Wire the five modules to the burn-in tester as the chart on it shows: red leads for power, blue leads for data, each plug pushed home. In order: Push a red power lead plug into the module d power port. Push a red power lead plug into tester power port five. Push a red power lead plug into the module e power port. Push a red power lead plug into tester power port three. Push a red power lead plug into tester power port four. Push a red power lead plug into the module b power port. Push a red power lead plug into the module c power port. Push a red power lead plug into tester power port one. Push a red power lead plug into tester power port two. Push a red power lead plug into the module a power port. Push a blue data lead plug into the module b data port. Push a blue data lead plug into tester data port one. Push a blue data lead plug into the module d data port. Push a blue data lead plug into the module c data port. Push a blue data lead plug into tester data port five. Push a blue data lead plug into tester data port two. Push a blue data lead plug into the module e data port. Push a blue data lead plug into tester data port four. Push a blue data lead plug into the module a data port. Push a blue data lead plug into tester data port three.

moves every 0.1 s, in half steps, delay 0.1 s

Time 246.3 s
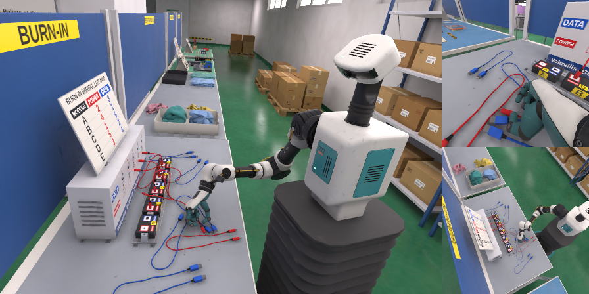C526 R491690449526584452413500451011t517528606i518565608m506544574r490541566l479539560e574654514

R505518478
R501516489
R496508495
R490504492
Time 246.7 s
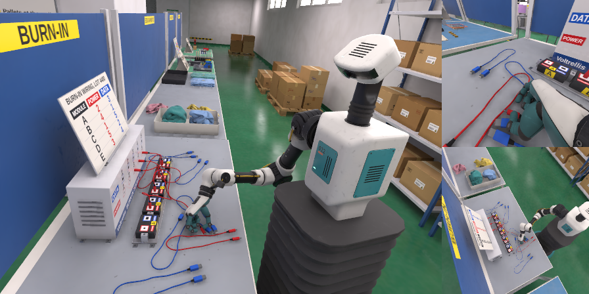C526 R492693445527584453413500451010t518530605i518565608m506544574r490541566l479539560e575658506

R487504491
R485504490
R485508490t498499502
R485512490t498498503
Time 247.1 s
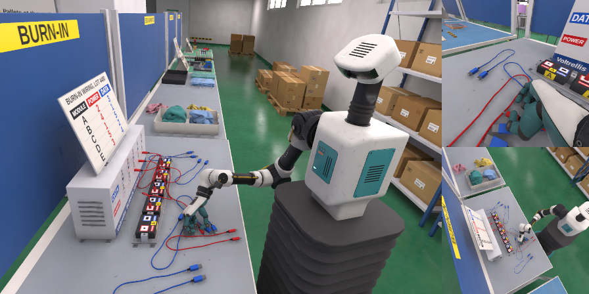C526 R489693444527584453413500451010t519530605i518565608m506544574r490541566l479539560e573659504

R487512491t497498503
R487512491t497497504
R488510489t496495504
R490508490t496495504
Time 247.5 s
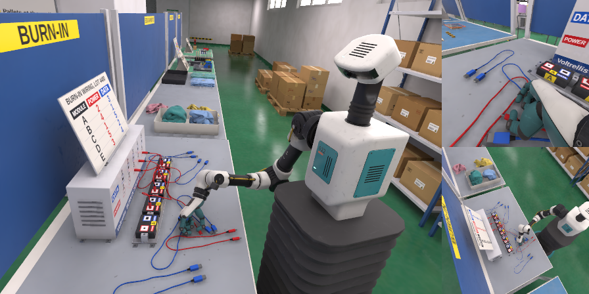C526 R486693442527584453413500451009t519531605i518565608m506544574r490541566l479539560e571660500

R497500494
R502492501t495496503
R496480516
R487472532
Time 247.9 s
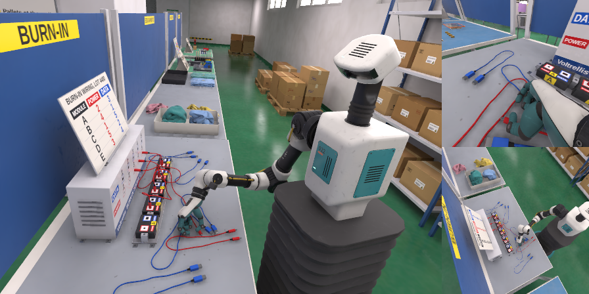C526 R485692443527584453413501451013t515526609i518565608m506544574r490541566l479539560e569660500

R481466540t501501499
R482468538t503503498
R487478525t503503498
hold
